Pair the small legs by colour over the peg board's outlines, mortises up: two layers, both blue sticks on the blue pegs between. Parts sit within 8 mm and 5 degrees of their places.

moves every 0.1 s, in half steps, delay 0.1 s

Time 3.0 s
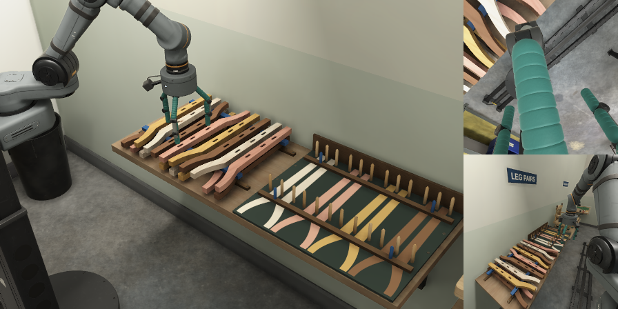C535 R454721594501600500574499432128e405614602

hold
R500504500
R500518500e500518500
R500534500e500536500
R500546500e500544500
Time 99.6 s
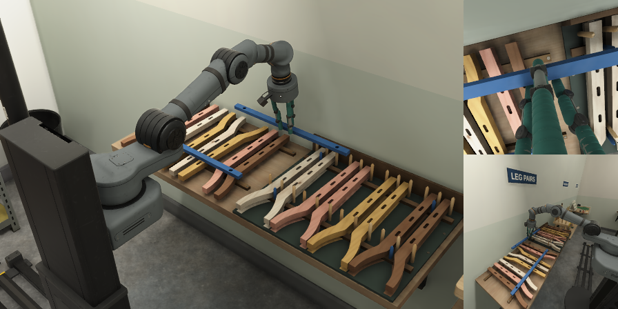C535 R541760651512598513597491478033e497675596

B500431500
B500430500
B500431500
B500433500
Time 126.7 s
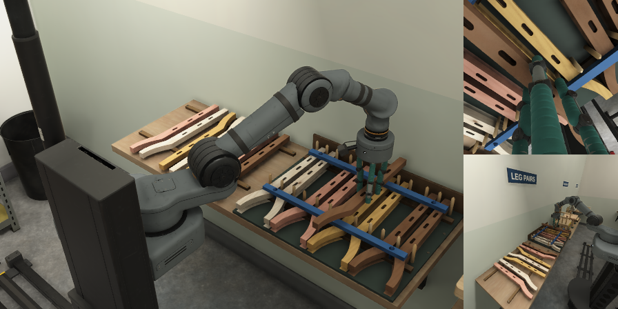C535 R591759555500600500573500432044e544661532

B500452499
B500459500
B500467500
B500474500
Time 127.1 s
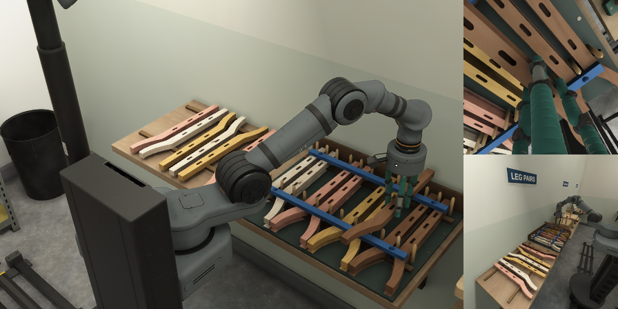C535 R606759541500600500573500432044e558661519

B500482500
B500491500
hold
hold
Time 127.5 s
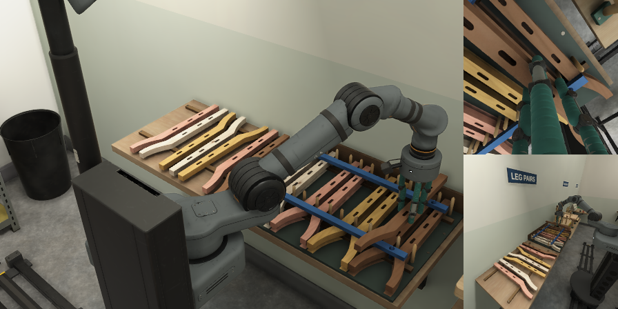C535 R611759537500600500573500432044e561661515

hold
hold
hold
R493512505
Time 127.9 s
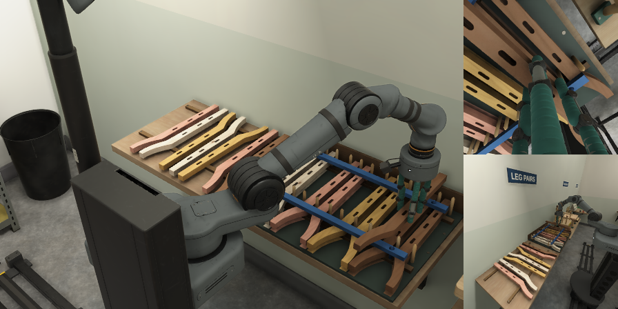C535 R610759537500600500573500432044e561661516

R486526509
R487532507500498500500
R495530502
R498528499
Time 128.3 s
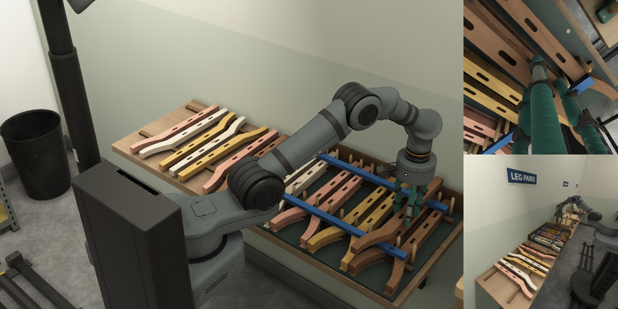C535 R608765539500600500574500432044e562663517

R498526499
R500522500
R500520500
R500512500
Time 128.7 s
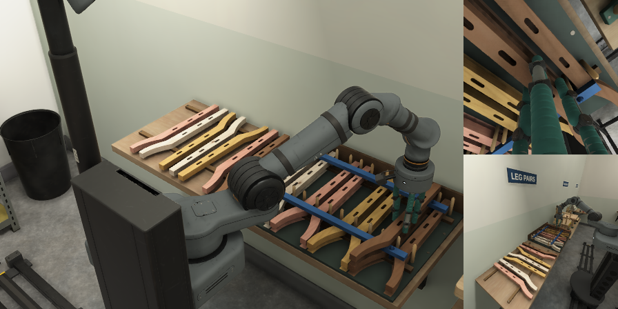C535 R608771539500600500574500432044e563666518

hold
hold
R502500501
hold
hold
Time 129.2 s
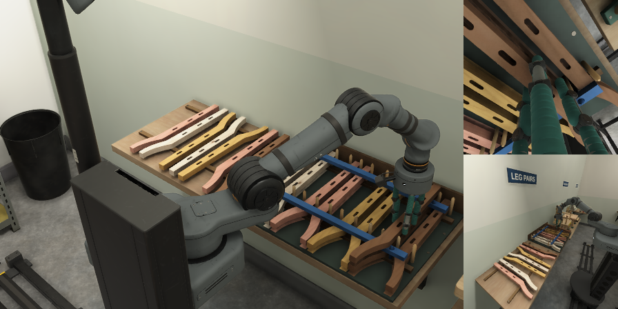C535 R608771539500600500574500432044e563666518

hold
R500498500
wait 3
R500498500500500500510
R500500500500500500508
hold
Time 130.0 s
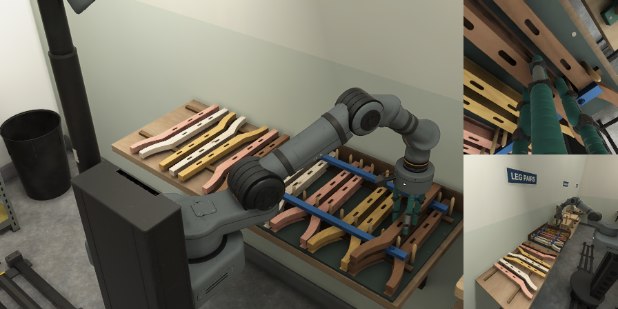C535 R609771539500600500574500432047e563666518

hold
hold
R498490499
R498472499500500500503
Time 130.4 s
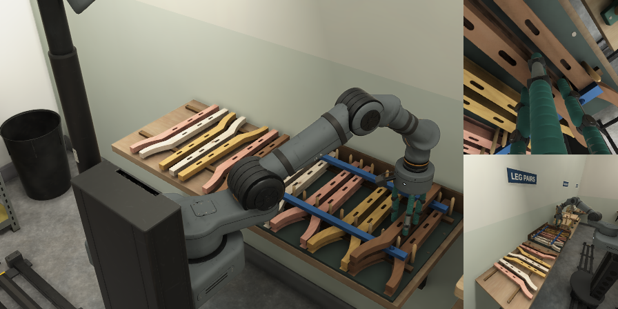C535 R608771539500600500574500432052e563666518

R482454516
R457446538
R432456563499500502500
R418476576
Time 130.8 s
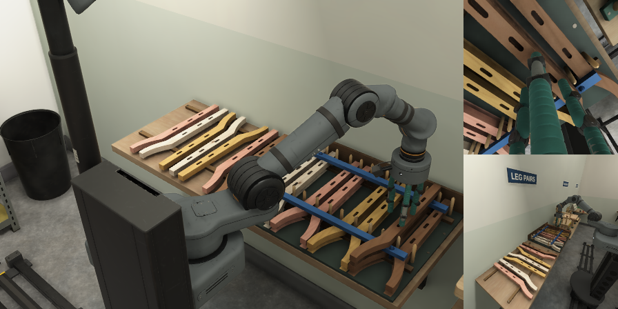C535 R602761544500600501574500432055e556657522

R412492582
R412500582
R411500581500498500500
R410500583
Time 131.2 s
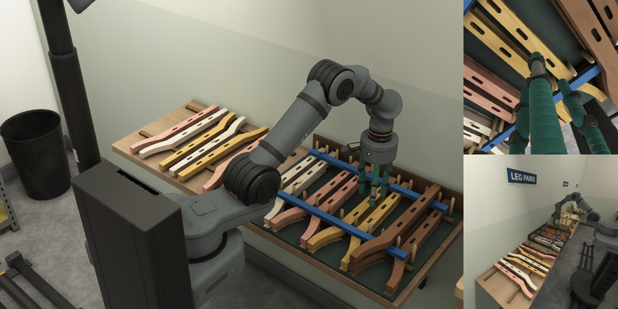C535 R583759562500600500574500432055e544651533

R410498583
R411500581
R411500581
R412500582
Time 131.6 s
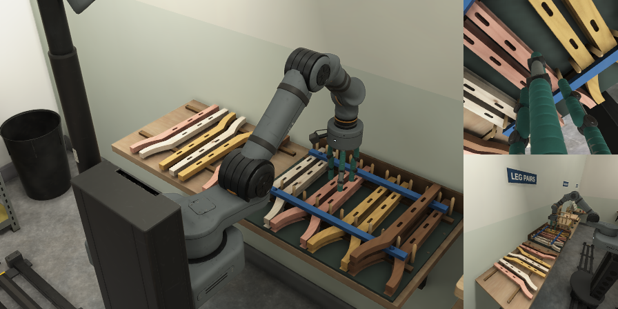C535 R564759580500600500574500433055e532650546

R412500582
R411500584
R410500583500498500500
R411500581
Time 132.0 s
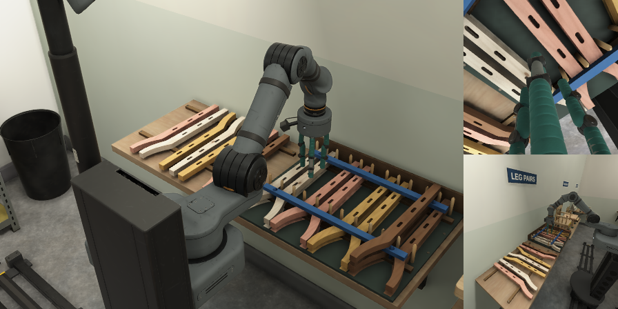C535 R544759598500600500574500433055e519652558

R412498582
R412500582
R411502584
R411502584502498501500
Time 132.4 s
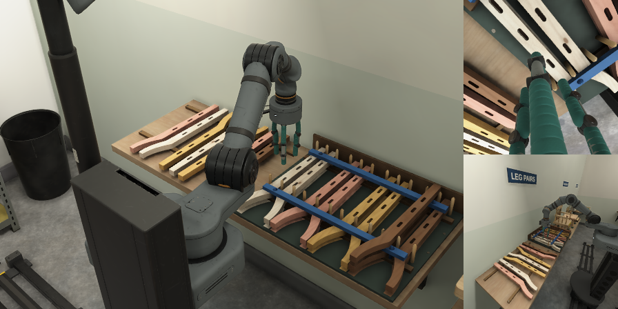C535 R524759616500600500575500433055e506658569

R416514580
R422532574
R444544554
R470546529
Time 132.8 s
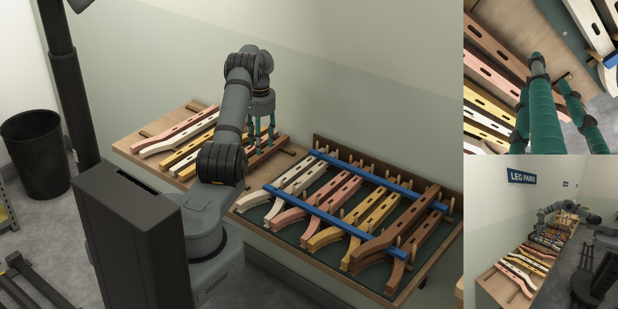C535 R508762631500600500575500434055e497668578

R492534511
hold
R502502501
R500500500
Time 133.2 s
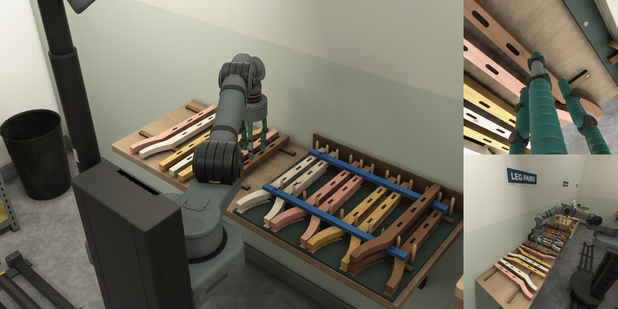C535 R504769635500600500575500434055e494675581

hold
R500512500
R500532500
R500544500
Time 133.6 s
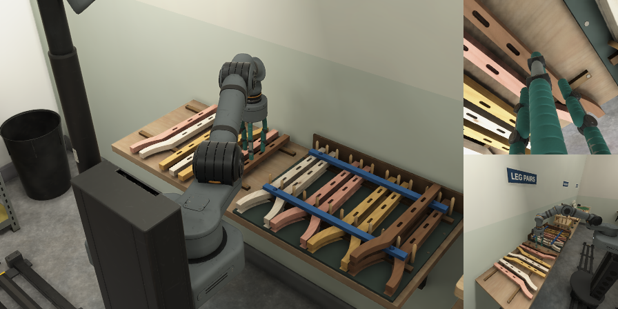C535 R504771635499600500575501434055e494676582

R500542500
R500536500
R500530500
R500522500
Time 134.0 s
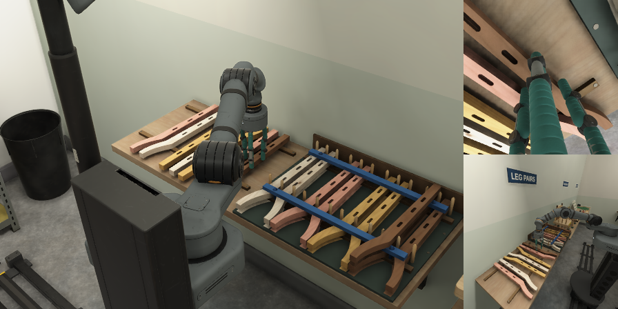C535 R504780635499600500575500434055e495682583

hold
hold
R502498501500498500477
hold
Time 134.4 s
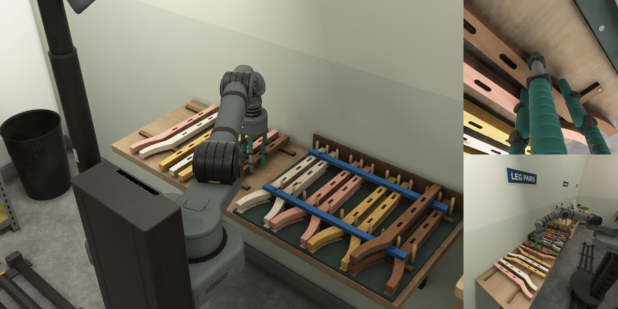C535 R504782635499600500575501434055e495683583

R500500500
hold
hold
hold
